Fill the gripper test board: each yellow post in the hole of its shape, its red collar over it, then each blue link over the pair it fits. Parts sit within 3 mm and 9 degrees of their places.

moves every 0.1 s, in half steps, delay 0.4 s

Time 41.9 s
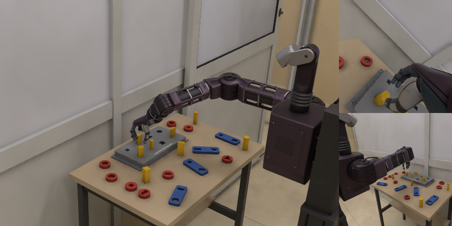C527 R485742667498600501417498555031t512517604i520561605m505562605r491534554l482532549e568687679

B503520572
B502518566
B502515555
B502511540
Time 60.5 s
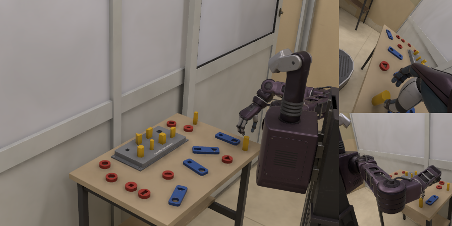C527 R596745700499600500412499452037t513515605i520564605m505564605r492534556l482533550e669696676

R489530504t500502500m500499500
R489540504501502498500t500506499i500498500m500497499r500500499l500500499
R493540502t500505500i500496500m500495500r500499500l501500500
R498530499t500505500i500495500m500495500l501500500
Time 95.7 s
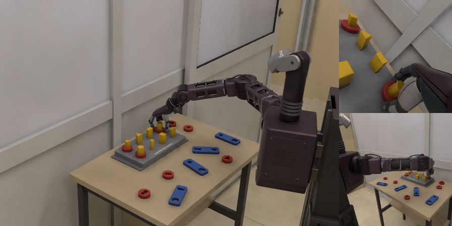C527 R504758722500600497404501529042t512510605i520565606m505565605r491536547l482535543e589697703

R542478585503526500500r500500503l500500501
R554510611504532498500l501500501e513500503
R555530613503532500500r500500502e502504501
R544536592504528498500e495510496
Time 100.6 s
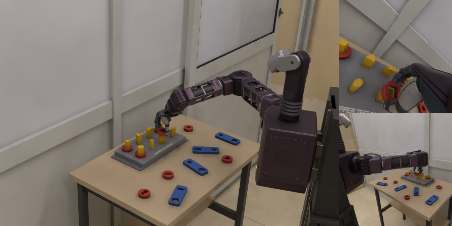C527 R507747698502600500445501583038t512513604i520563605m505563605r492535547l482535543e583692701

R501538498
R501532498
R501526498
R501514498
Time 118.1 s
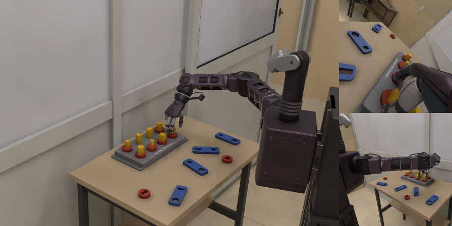C527 R523749708502600500441501419056t512505605i520574606m505574606r491534553l482533548e594693704

R619516426500492500500e610492477
R613520429498492499500
R608522432498494499500e596494467
R587524443e575494470
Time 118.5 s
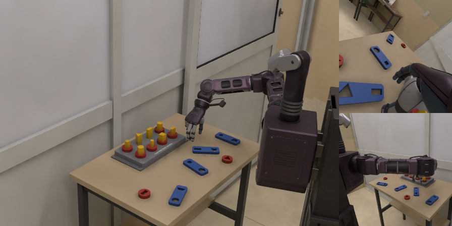C527 R545751695500600501444501417056t512505605i520574606m505574606r491534555l482532549e618692704

R561522458500496500500
R534516477
R514508491498498499500
hold
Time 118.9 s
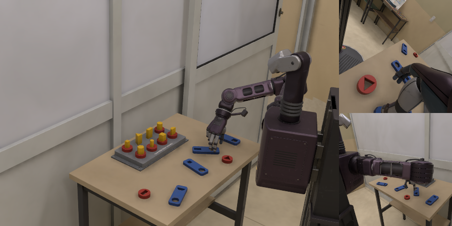C527 R566754682500600501447501415056t512505605i520574606m505574606r491534555l482532550e638690699

hold
hold
hold
hold
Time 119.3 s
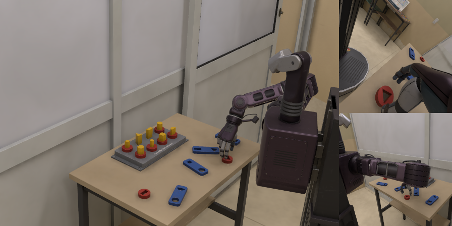C527 R574757677500600501449501414056t512505605i520574606m505574606r491534555l482532550e645690696

R496502499
hold
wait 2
R502512501500498500500
R500522503499498502500i500501500
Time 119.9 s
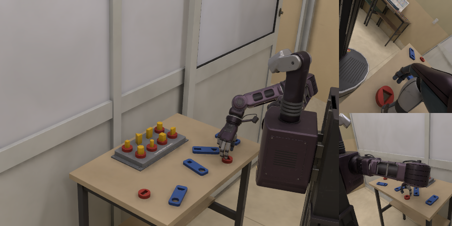C527 R574758677500600501449501414056t512505605i520574606m505574606r491534555l482532550e645690696

R499532504t500505500i500499500m500497500
R499530502t500504500i500497500m500495500
R498524499t500504500m500495500
R498514499t500504500i500497500m500495500
Rt500504500i500496500m500495500
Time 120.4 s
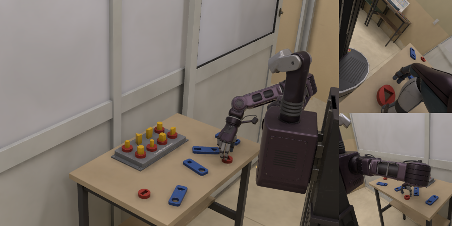C527 R574760677500600500450500414056t512505605i520574606m505574606r491534555l482532550e644690696

Rt500504500m500495500
Rt500504500i500496500m500494500
Rt500499500i500495500m500499500
Ri500494500
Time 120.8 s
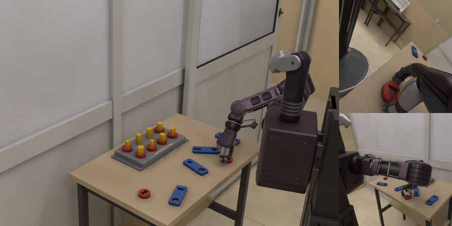C527 R574764677500600500450500414047t513510605i520571606m505568606r491534555l482532550e642690697

R496488499i500494500
R487466499500502500500t500504499i500499499m500497499
R461448505500510500500t501511499i499497499m500495499r500500499l500501499
R424446511500520500500t501516498i499495499m500492498r500500497l501500498
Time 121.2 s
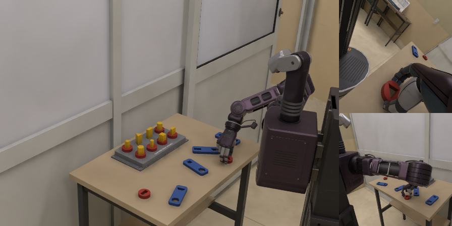C527 R574764677499600500450500414041t513512605i520566606m505565606r491534555l482532550e642690697

R392454517500526500500t501516498i499493499l501500498
R375460521500530500500t500510499i499495500m500495499l501500498
R371462522500532500500t501511498i499494499m500494498r500500498l501500498
R368462520500534500500t501513498i499493499m500493498r500500498
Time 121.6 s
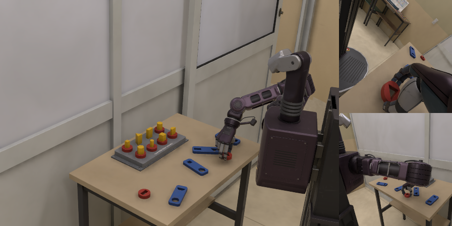C527 R571759678499600500448500415040t513511604i520564605m505563605r491534555l482533550e642690697

R368462520500534500500t501515498i499492499m500492498r500500498l500500498
R367460521500536500500m500493498r500500498l500500498
R368464523502536501500r500500498e397496505
R370468521502534501500r500501498l500501498e394492500
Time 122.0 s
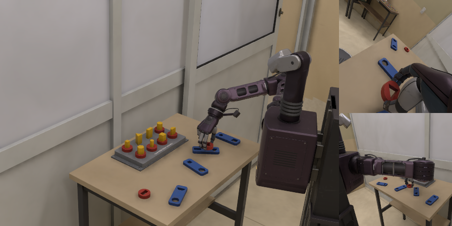C527 R550751682500600500433500425039t513512604i520564606m505563605r491534552l483533547e628691702

R365476520502534501500e389490490
R367488521502534501500e384494483
R368498523502534501500
R374504522503534503500r500501499l500501500
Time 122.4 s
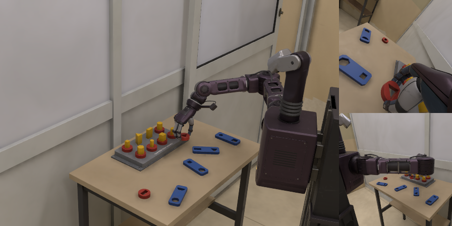C527 R526744686501600499418500442038t513512604i520563606m505563605r492534549l482533545e609693705

R391510518504530501500
R414516513504524501500
R445514508502516501500
R475508504502508501500
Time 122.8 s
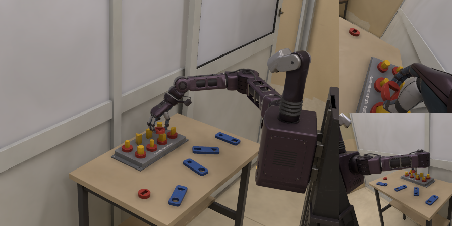C527 R501741691500600498408500461038t513512604i520563606m505563605r492535548l482534543e587691702

hold
Rt500510499i500495499m500495499r500501499l500501499
R501500498
hold
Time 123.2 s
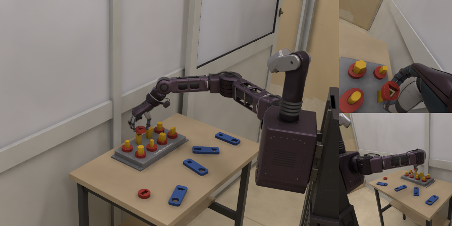C527 R484744694500600499403500476038t513512604i520563606m505563605r492535547l482535543e571693696

hold
hold
hold
R503496497
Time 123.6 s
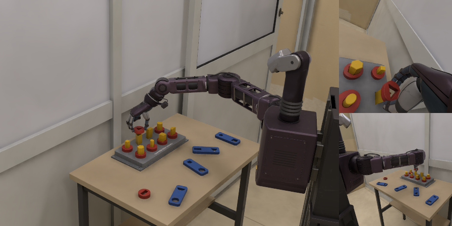C527 R483744694500600499403500477039t513512605i520563606m505563605r492536547l482535542e571693695

R504496498
hold
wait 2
R500508494504502501500
R500516494507504501500
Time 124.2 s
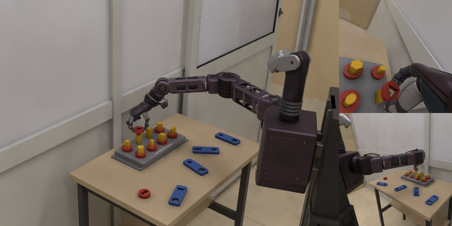C527 R483744694500600500403500477039t512512605i520563605m505563605r492536547l481536542e571693695

R500520494507504501500
R500514497
R501512496
R500514497
R501520498
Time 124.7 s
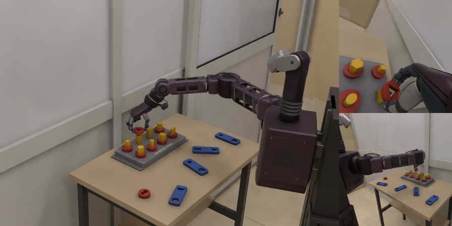C527 R483745694500600502402500478039t512512605i520563605m505563605r492536547l481536542e571693696

R501528498
R503534497
R501536496
R501532498
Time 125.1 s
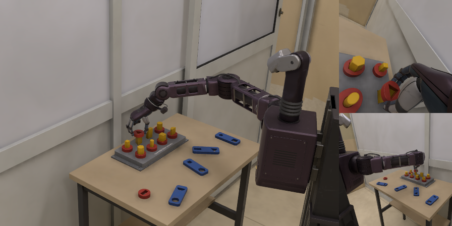C527 R483748694500600503402500479039t512512605i520563605m505563605r492536547l481536542e571694695

R501526498e500506497
hold
hold
Rt502512498
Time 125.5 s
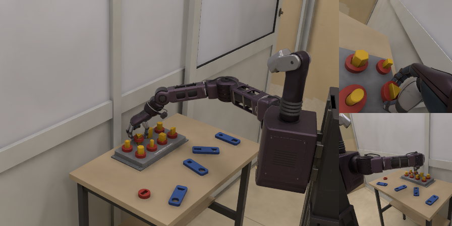C527 R483755694500600503402500479039t512512605i520563605m505563605r492536547l481536542e570697695

hold
hold
Rt500505500i500498500m500498500
Rt499500500i500499500m500499500
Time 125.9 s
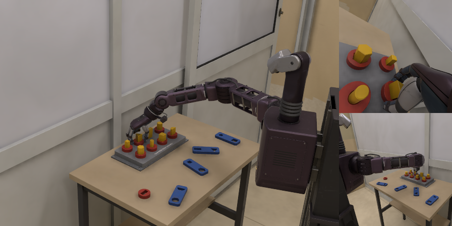C527 R483758694499600503402500479039t512512605i520563605m505563605r492536547l481536542e569698694

Rt499498500i500502500m500502500
R500498497t500496500i500504500m500504500
R500496497t500494500i500508500m500509500r500500501l500499502
R500488497t500496500m500507500r500497503
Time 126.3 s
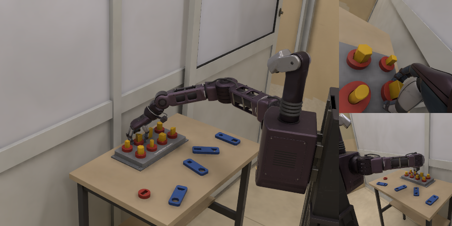C527 R483758694499600503402500479039t513512604i520564605m505563605r492536547l481536542e569698694

R501462498t500499500r500499504l501498504
R502436494t500499500i499503500m500503500r500498504l501498504
R505418470r500500505l501499504
R510418437l500500503
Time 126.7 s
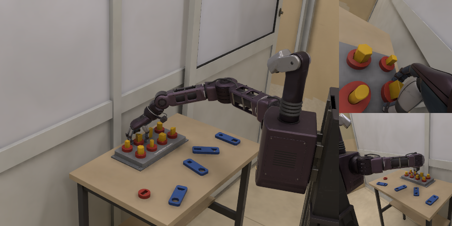C527 R483758694500600503402500479048t513508604i520568606m505568605r492536547l481535543e569698694

R515446398
R520478368497500500500r500500502l500500501e500474500
R521510348l500500501e484486491
R521522348e474492485
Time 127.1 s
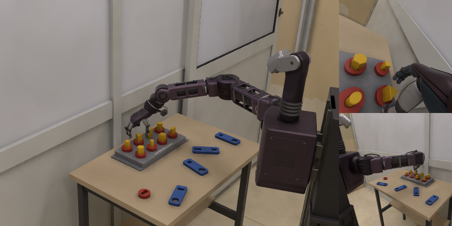C527 R483749692499600503402500479055t512505604i520573606m505573605r492534552l482533547e571694696

R523530350
R521530348497498500500
R521530348
R522532351
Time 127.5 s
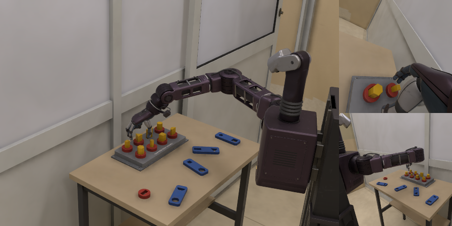C527 R486743671499600503402500479056t512505604i519574606m505574605r492534555l482533549e571688696

R520532356497500500500
R520534363e435528438
R517534387
R513532418498500499500
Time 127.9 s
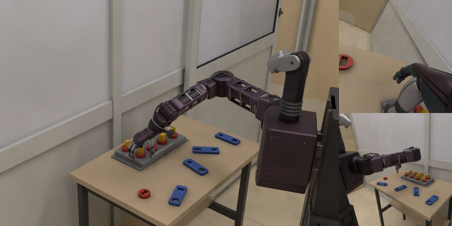C527 R489748643499600502402500478056t512505604i519574606m505574605r492534555l482533550e562690690

R509520457
R505508483
hold
hold
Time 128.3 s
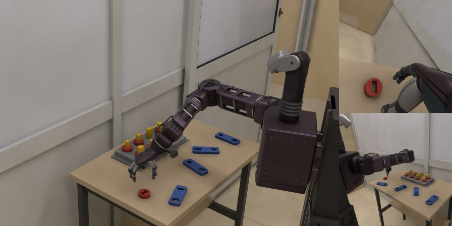C527 R492755618499600501402499478056t512505604i519574606m505574605r492534555l482533550e550695679

R500512497500498500500
R500524497t500501500i500501500
R501534498t500506500i500499500m500497500r500500499
R501532498t500505500i500496500m500495500r500499500
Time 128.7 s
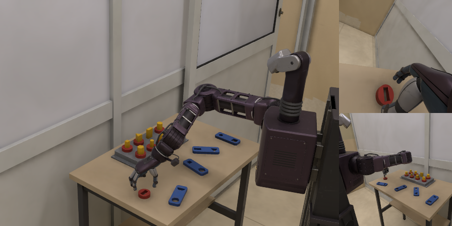C527 R493757612500600500402500478056t512505604i519574606m505574605r492534556l482533550e548698676

R501524498t500505500m500495500
R501514498t500504500i500496500m500495500
Rt500504500i500496500m500495500
Rt500504500i500496500m500495500r500501500
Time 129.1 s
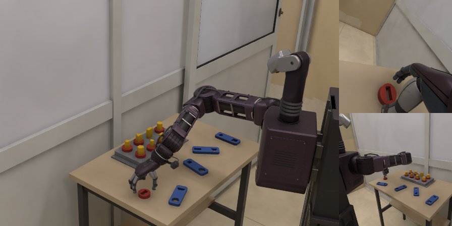C527 R493761612500600500403500477055t513506604i520574606m505573605r492534555l482533550e548700676

Rt500504500i500495500m500497500
Rt500499500i500495500m500500499
Ri500498500
R500486503t500506499m500496499
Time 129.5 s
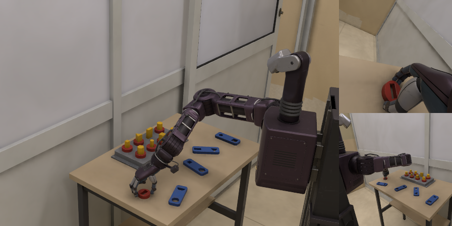C527 R493764612500600500403500477043t513512605i519569606m505567606r492533556l482533550e548703675

R501464511t501514498i500496499m500493499r500500497l500500498
R501444538t501517497i500494499m500492499l501500498e519456530
R501440575i500493499e540450551
R501444608t501516498i499492499m500491498r500500498l501500498e561452567
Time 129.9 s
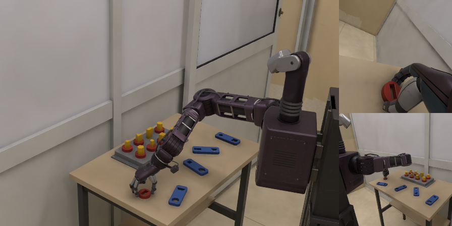C527 R493764612500600500403500477042t513511605i520565606m505566605r492534555l482533550e548703675

R501448623r500500498e572458569
R500448630r500500498l500500498
R500450630
R501454632t501516497i499493499r500500498l500500498
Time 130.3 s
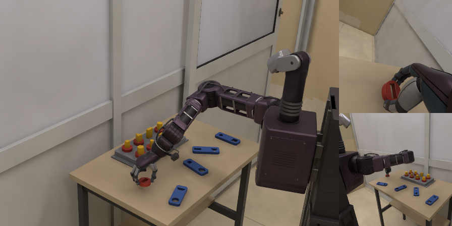C527 R493755622500600500403500478038t513514604i520565605m505565605r492534553l483533548e552696680

R500460633500498500500
R500472636
R499486638r499501498l500501499e550494522
R500494639
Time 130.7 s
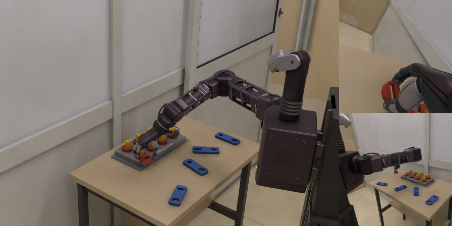C527 R493746646500600500403500477038t513514605i520564605m505564605r492534551l482533546e566689692

R500498639
R500500636
R501504632r500501499l500501499
R500508615
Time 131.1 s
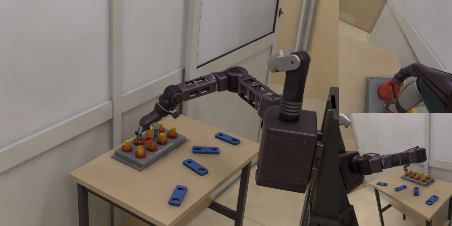C527 R493742672500600499403499477038t513514605i520564605m505564605r492534548l482534544e578687699

R501514589
R501514554
R500508524
R500500506
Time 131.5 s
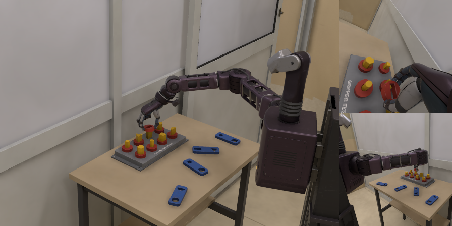C527 R494742698500600499403499477038t513514605i520564605m505564605r491535547l482535543e582690700

hold
hold
R501506498506500500500
R501512496508500499500
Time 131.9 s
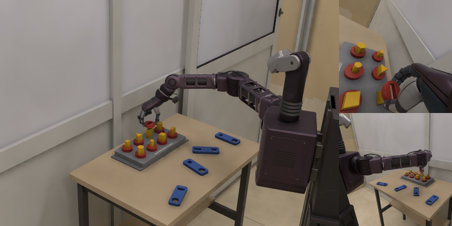C527 R493744708500600499403499476038t513514605i520564605m505564605r491536547l482535543e580693700

R501516496508500499500
R501514496
R501514498
R501516498
R501520498e493504499
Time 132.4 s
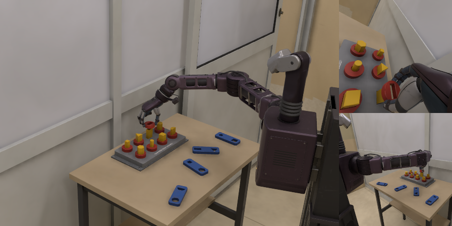C527 R493746708500600503403501477038t513514605i520564605m505564605r491536547l482535543e580693700

R501528498
R503534497
R501536496
R500532497
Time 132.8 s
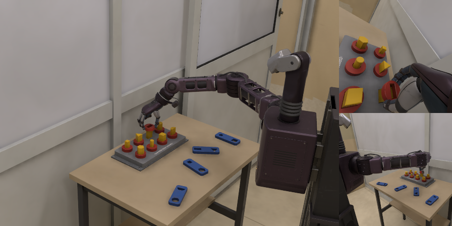C527 R494748708500600504403501477038t513514605i520564605m505564605r491536547l482535543e580694700

R500524497
R501514498
hold
hold
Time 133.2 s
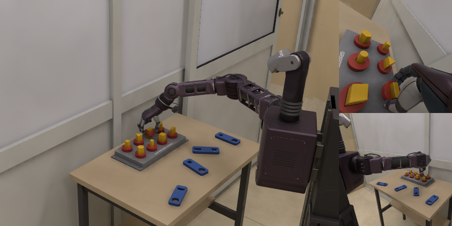C527 R494755708500600504403501477038t513514605i520564605m505564605r491536547l482535543e579696699

Rt501512498i499495499m500493498
R501498498t500504500i500498500m500498500
Rt500499500i500501500m500501500
Rt500497500i500503500m500503500
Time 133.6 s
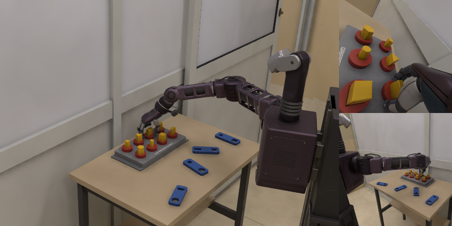C527 R493758708500600504403501477038t513514605i520564605m505564605r491536547l482535543e578697699

R503496497t500495500i500505500m500505500
R503488497t500494500i500506500m500507500r500500503l500498502
R501464498t500496500m500505500r500499503l500499502
R504436495500498500500i500503500m500503500r500500504l500498505
R520418477500494500500r500500503l501499503
R544420456500488500500r500500503
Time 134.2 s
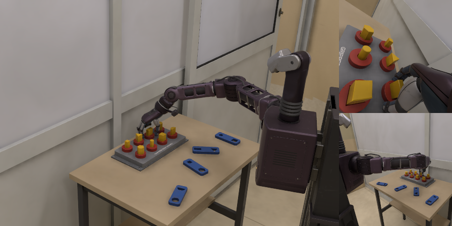C527 R494758708500600504403501477047t513509605i520569605m505569605r491536547l482535543e578697699

R575446427497480500500l501500501
R596478406497472500500r500500502l500500501
R609512394497470497500l500500501
R609530394497468497500l500500502e583502515
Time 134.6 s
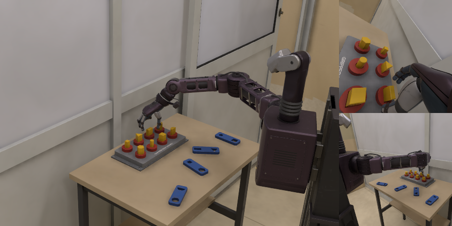C527 R495747706500600504403501475054t513506605i520572605m505573605r492535552l482533547e581693700

R607542394495468496500r500499501e573504508
R607544394494468498500e567506503
R604546397496470499500
R597546404497472497500r500500501
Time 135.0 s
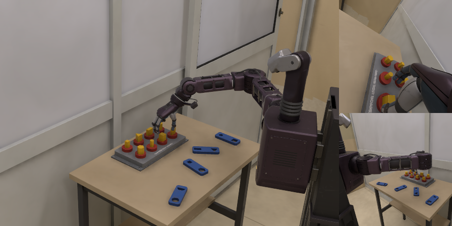C527 R512743689499600503409501459054t513506605i520573605m505573605r492535554l482533549e597691704

R580546421497478497500r500500501
R557538441497484497500
R530524465
R513512485498496499500
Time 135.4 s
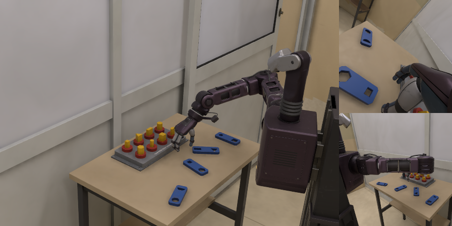C527 R532751671499600502418500442054t513506605i520573605m505573605r492534555l482533550e609692705

hold
hold
hold
hold
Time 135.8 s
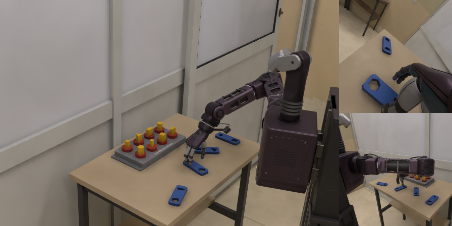C527 R541758661500600501424500435054t513506605i520573605m505573605r492534556l482533550e614694705

hold
R497500497
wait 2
R498500499
hold
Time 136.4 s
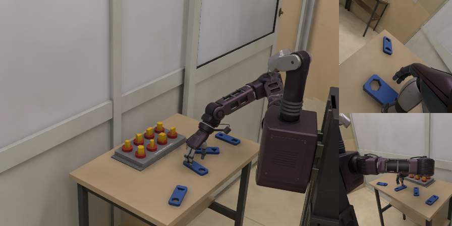C527 R541758661500600500424500435054t513506605i520573605m505573605r492534556l482533550e614694705

hold
R500512497
R500524497t500499500
R501532498t500505500i500498500m500497500r500500499
R500530500t500504500i500496500m500495500r500499500
R500524500i500496500m500495500
